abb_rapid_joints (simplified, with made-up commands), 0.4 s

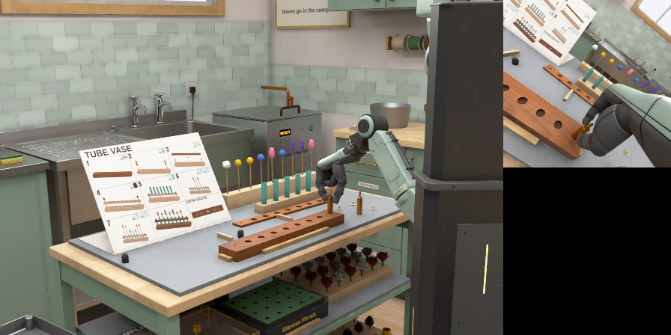R joints -28 -1 136 12 -97 -11, 420 249 95, 0 4 -100, 71 70 3, 10, tips 19 35 148, 22 73 150, 8 54 84, -13 50 75. Torso joints 652. Base. Camera -1382 484 592, 98 0 -22, 0 -100 -1
MoveAbsJ [-27.8,-1.2,135.6,11.7,-97.0,-11.1], v10, fine, tool0;
g_MoveTo 9.8;
Set_thumb [18.7,34.5,148.4];
Set_index [22.3,72.6,150.0];
Set_middle [8.2,54.2,84.1];
Set_ring [-13.5,50.4,74.6];
Set_torso [652.2];
Set_base [0.0,0.0,0.0];

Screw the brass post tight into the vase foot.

MoveAbsJ [-27.8,-1.2,135.6,11.6,-97.0,-11.1], v10, fine, tool0;
g_MoveTo 0.0;
Set_thumb [7.7,45.7,147.6];
Set_index [34.1,62.3,149.2];
Set_middle [8.2,54.1,83.2];
Set_ring [-13.5,50.4,74.7];
Set_base [0.1,0.0,0.0];
